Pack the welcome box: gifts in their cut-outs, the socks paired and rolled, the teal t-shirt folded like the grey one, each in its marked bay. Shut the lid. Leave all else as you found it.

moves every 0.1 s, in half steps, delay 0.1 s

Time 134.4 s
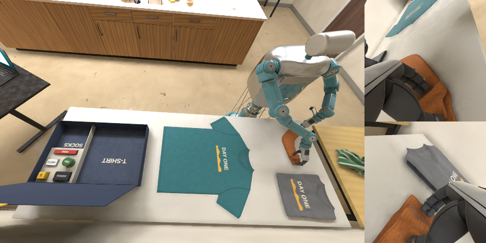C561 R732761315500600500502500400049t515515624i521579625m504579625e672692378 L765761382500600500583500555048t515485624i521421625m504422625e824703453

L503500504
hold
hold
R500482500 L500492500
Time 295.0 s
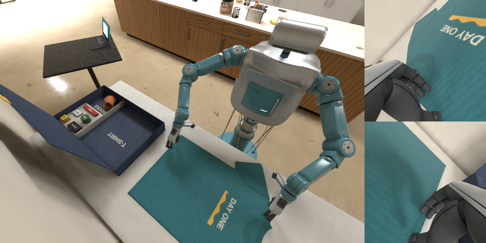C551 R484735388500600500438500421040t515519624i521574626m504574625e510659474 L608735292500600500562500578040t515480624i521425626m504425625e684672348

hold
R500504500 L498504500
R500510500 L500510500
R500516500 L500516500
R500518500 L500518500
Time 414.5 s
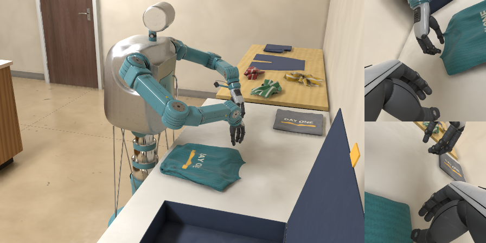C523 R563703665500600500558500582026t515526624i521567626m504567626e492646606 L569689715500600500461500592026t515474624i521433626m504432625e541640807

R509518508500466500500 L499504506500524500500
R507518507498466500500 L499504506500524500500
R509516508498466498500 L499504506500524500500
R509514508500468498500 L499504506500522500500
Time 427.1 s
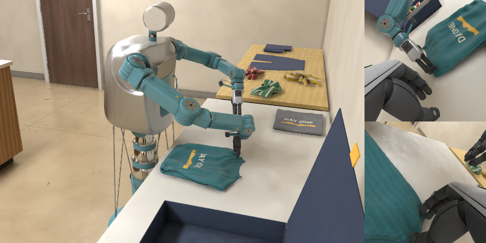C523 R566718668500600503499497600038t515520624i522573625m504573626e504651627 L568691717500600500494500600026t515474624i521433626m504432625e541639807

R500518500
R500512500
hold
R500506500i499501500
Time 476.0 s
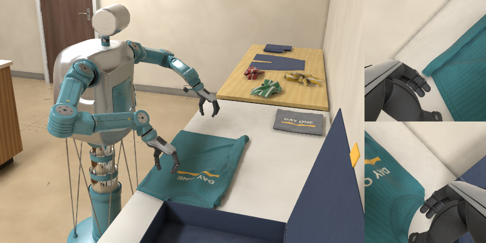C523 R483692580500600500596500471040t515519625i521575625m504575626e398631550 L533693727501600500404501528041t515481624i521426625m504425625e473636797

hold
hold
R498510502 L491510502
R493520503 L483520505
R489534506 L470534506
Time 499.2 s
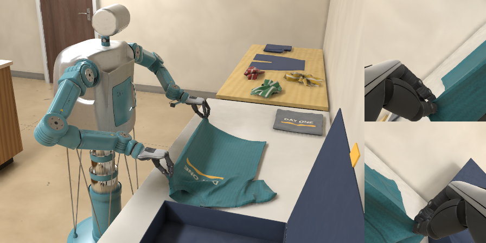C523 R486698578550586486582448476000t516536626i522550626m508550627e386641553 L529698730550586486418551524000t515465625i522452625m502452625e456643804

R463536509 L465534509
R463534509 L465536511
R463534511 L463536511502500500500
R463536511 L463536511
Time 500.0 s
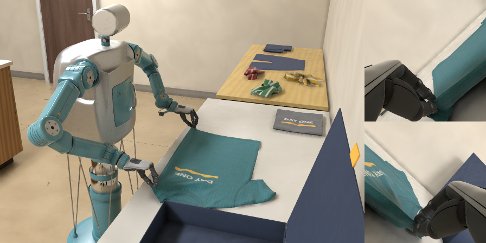C523 R472712582548586486583450476000t516536626i522550626m508550627e380644556 L515712734548587486417550524000t515465625i522452625m502452625e449646805

R474530507 L476530507e494506499
R483524505 L483524505e498506498
R489516504 L489516504e496506499
R493508503 L491508502
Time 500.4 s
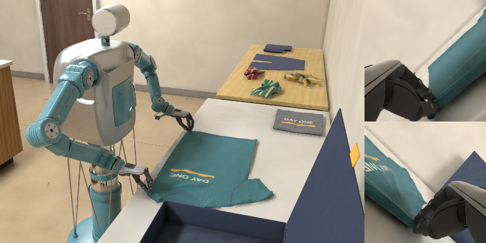C523 R466719584548587486583450476000t516536626i522550626m508550627e378646557 L509719735548586486417550524000t515465625i522452625m502452625e447648805

hold
L500500500
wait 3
Rt503534485i497481491 Lt504469487
Rt502523490i498490495m497495495 Lt503479492i498510495m502501497
Rt500501497i499509500m497510499 Lt501500498i500490500m502485501
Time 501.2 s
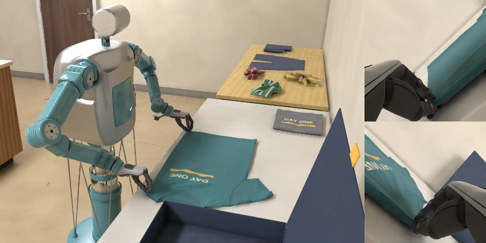C523 R465719584548587486583450476000t516536626i522550626m508550627e378647557 L509719735548587486417550524000t515465625i522452625m502452625e446648805

Rt500484499i500522500m498523500 Lt501515500i500479501m501477501
Rt500480499i499521500m498518499 Lt501519500i500476499m501477500
Ri500518499m498516499 Lt500517501i500481500m501485500
R500500500t500492500i500507499m499507499 Lt500507500i500492500
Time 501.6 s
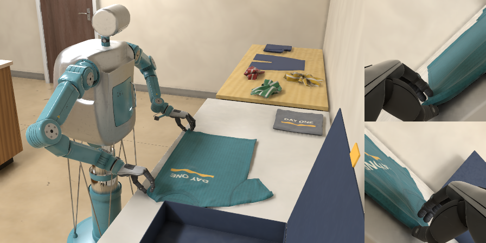C523 R465719584548587486583450476027t515526624i521568626m505568626e378647557 L509719735548587487417550524027t515474624i521433626m504432626e446648805

Ri500502500 Lt500505500i500498500m500498500
Lt500505500
hold
Rt499497501m500499500 L500502500t499505501
Rt499496501 Lt499506501
R498502500 L498502502
R496502501 L496502501t499506501
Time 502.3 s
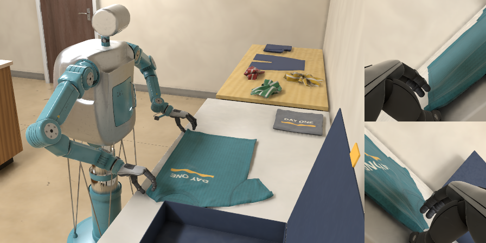C523 R465719584548587486583450476039t515521624i521574626m504574625e378647557 L509719735548587486417550524038t515479624i521425625m504425625e446648805

Rt499495500 L496502501t499506501
R493500503 L494500501t499507501
R491500502 L491500502
R489498504500500502500 L489498504500500502500
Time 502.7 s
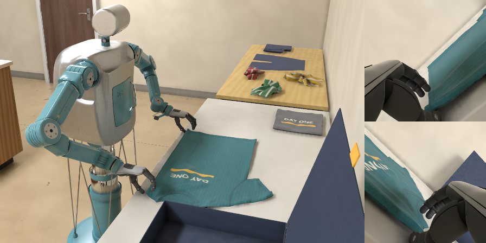C523 R464719584548587486583450476040t515520624i521574626m504574625e377646557 L508719736548587486417550524040t515480624i521425625m504425625e446647805

R489494504501500504500 L487496503501500504500
R487486503501500506500 L487488505503500507500
R487478503502500509500t500501500 L487480503502500509500t500502500
R493468503503500513500t501503500 L493468503503500513500t501497500
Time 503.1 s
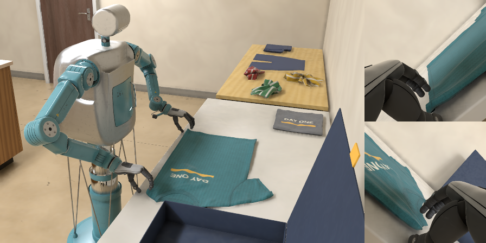C523 R462717585546588487585452476043t514516624i521574626m504574625e377644556 L505717737546588487415547524045t514485625i521425625m504425625e446645806

R502458498505500515500 L502456500505500515500t501495499
R517448495506500520500 L517448495506500520500
R531446490506500522500t500501500 L533446490506500522500
R550450486506500522500 L550452486506500520500t500499500
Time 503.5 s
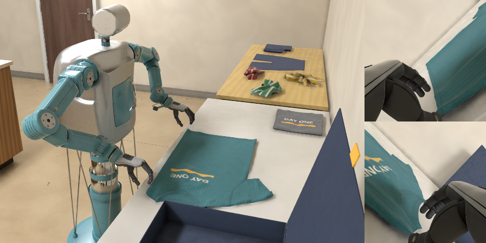C523 R462709585535593490589463474040t515519624i521574626m504574625e378635553 L505709737535593490411537526041t515481624i521425625m504425625e451635808

R565460481506500520500 L563460482506500520500
R578470479507500518500e543518499 L578470477504500519500
R587480475505500517500e557530501 L587480475504500519500
R591490474505500517500 L591490474505500517500
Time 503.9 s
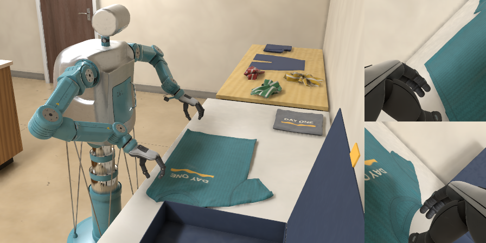C523 R474700581521597494594478473040t515519624i521574626m504574625e384634551 L518700733522597494406522527040t515481624i521425625m504425625e457635806

R591498476505500515500 L589498473503500515500
R582502478504500511500 L583500474502500511500
R569502481502500509500 L570502477502500509500
R550502486503500507500 L548504485503500507500
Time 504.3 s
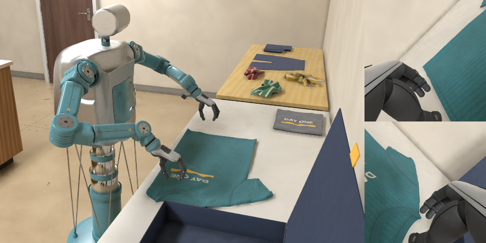C523 R493699576510599497596489473040t515519624i521574626m504574625e399642553 L537699728511599497404511527040t515481624i521425625m504425625e467646797

R530502492501500504500 L528504491501500504500
R513502497 L513502497
L504500499500500500500
hold
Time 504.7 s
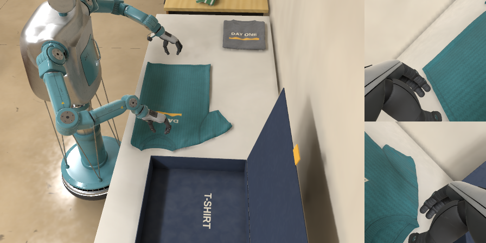C545 R466833566507600500600493493040t515519624i521574626m504574625e377779528 L478834723507600499401507507040t515480624i521425625m504425625e394783773

hold
R511504500 L511504500
R525510502 L525508498
R541514507501500503500 L539514495501500503500
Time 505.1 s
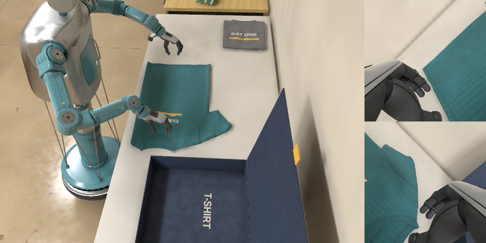C545 R467834566507600499599493493040t515519624i521574626m504574625e377779529 L478834723507600499401507507040t515480624i521425625m504425625e394783772

R551518509 L549518493
R555518508499500502500 L555518493
R556520507499500502500 L555518493499500502500e539508465
R556518507 L555518493e541504465
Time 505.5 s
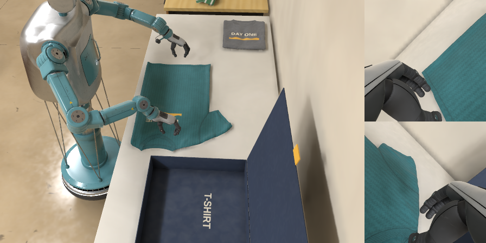C545 R478838568505600500600495493040t515519624i521574626m504574625e385783534 L490838722505600500400505507040t515480624i521425625m504425625e401787766

R555518508500502500500 L555520493
R551524507499502502500 L551524493502502501500
R546528504499500502500 L545528496501502503500
R539538501 L538538497
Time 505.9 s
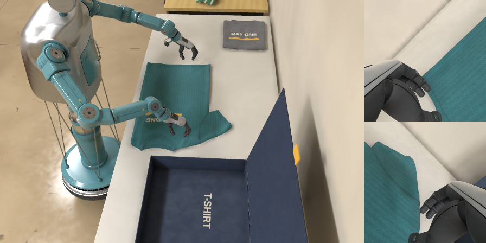C545 R488842569504600500600496492040t515519624i521574626m504574625e395786543 L500842720504600500400504508040t515480624i521425625m504425625e410788757

R529546499500500500500 L529546497
R520548498 L520546498
R513542499500500500500 L513542499
R506532501 L506534501
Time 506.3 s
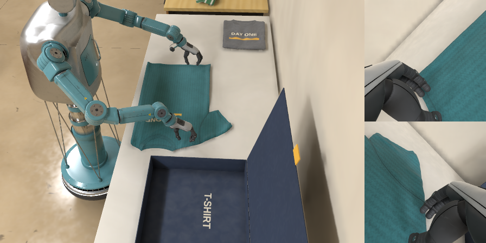C545 R495852569503600500600497492040t515519624i521574626m504574625e401788551 L507852720503600500400503508040t515480624i521425625m504425625e414790749

R502524501 L500524500
L500512500
hold
L500506500
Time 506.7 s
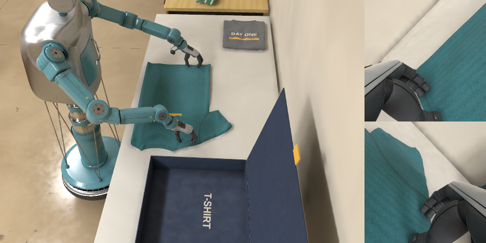C545 R496855569503600500600497492040t515519624i521574626m504574625e402790553 L507855720503600500400503508040t515480624i521425625m504425625e415792746

hold
Rt500503500i500497500m500498500 Lt500498500i500502500m500502500
Rt500505500i500494500m500495500 Lt500496500i500504500m500505500
Li500504500
Rt500505500i500494500m500495500 Lt500496500i500504500m500505500
Rt500505500i500494500m500495500 Lt500496500i500504500m500505500
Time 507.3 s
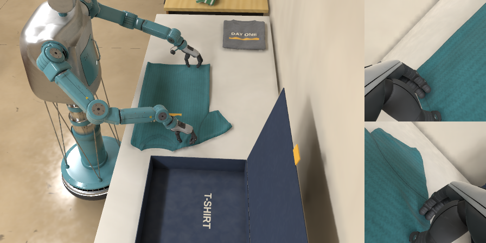C545 R496855569503600500600497492034t515522624i521571626m504571625e402790553 L507855720503600500400503508036t515479624i521428625m504428625e415792746

Ri500494500m500495500 Li500504500m500505500
R501506498t500505500i500494500m500495500 Lt500496500i500504500m500505500
Rt500505500i500494500m500495500 Lt500496500i500504500m500505500
Rt500506500i500494500m500495500 Lt500496500i500504500m500505500
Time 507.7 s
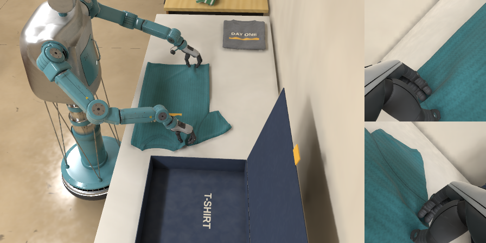C545 R496855569503600500600497492023t515526625i521563626m504564625e402790553 L507855720503600500400503508027t515476624i521433625m504435625e415792746

Rt500506500i500493500m500495500 Lt500496500i500504500m500505500
Rt500506499i500493499m500495500 Lt500495500i500505500m500505500
Rt500506499i500493499m500495500 Lt500495500i500505500m500505500
Rt500506500i500493499m500495500 Lt500495500i500505500m500505500
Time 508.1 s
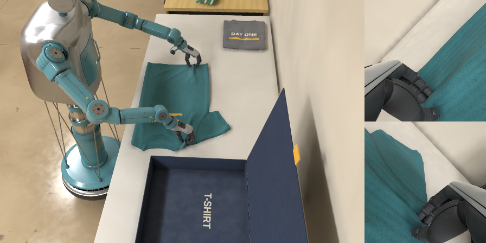C545 R496855569503600500600497492011t515531625i521556626m504558625e402790553 L507855720503600500400503508019t515473624i521438625m504441625e415792746

Rm500495500 Lt500495500i500505500m500505500
Rt500505500i500494499m500495500 Lt500495500i500505500m500505500
Rt500501500m500495500 Lt500494500i500505500m500506500
Rt500501499m500494499 Lt500494500i500506500m500506500
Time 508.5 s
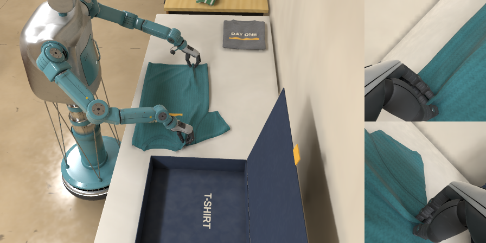C545 R496855569503600500600497492003t515534625i521552626m504553626e402790553 L507855720503600500400503508009t515469625i521444626m504446626e415792746

Rt501510497i499494498m500497498 Lt500497499i500506499m500506499
R498506499t502521493i498488495m501495497 Lt500499499i500507498
Rt503531488i497482491m501493495 Lt501491498i500506498m500503498
Rt504533486i497480490m501491495 Lt502480494i499510496m501506497
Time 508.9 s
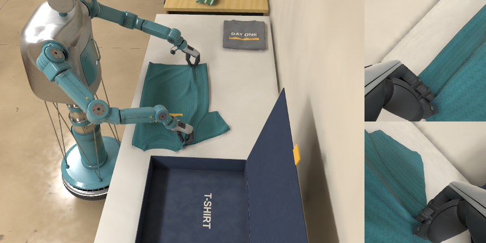C545 R496855569503600500600497492002t515533625i522550626m504550625e402790553 L507855720503600500400503508002t515467625i521449626m504451626e415792746

Lt503470488i498516492m501509494
Lt504469487i498518491m501510494
R497506501m500489494e500494496 L496506500
R494504499e496496494 L493506501
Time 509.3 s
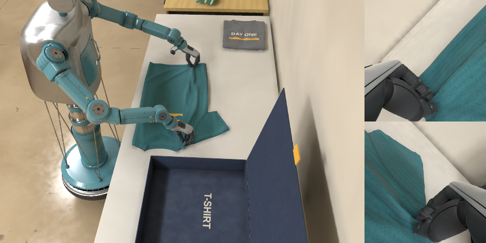C545 R496855569503600500600497492001t515535625i522550626m505552626e402790553 L507855720503600500400503508000t515465624i521450625m503451625e415792746

R491504501e492500492 L490506502i499519491
R489506500 L488506502t504470487
R489506500 L488506502m502511495
R489504500 L488506503
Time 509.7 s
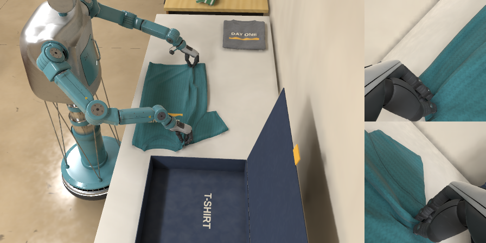C545 R494855569503600500600497492001t515535625i522550626m504552626e401789552 L506855720504600500400504508000t514464625i520449626m503451625e414792748

R488504502 L488506503i499520490m502511494
R488506502 L488506503t504469487
R489506500 L490506502
R490504498 L490506502
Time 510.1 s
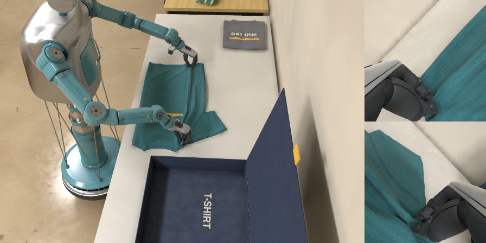C545 R493855570503600500600497492001t515535625i522550626m504552626e399790551 L504855720504600500400504509000t514465625i521450625m502452625e412793749

R492504499 L491506501
R494506499 L493506501i498521490
L495506502
R496506500 Lt504469486
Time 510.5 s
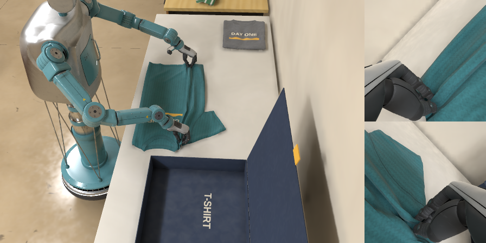C545 R491855570503600500600497492001t515535625i522550626m504552626e398790550 L503855720504600500400504508000t515464625i521449626m502452625e411793750

Li498521490
Lm503511494
hold
hold
hold
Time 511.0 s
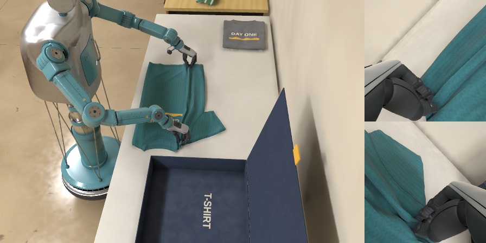C545 R491855570503600500600497492001t515535625i522550626m504552626e398790549 L503855720504600500400504508000t516464625i521450626m504452626e411793750

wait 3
R494496499501500503500 L493498501500500504500
R490484498500500504500 L488486502
R487468499500500504500 L486470503500500504500
R485458500500500504500 L485458504501500507500
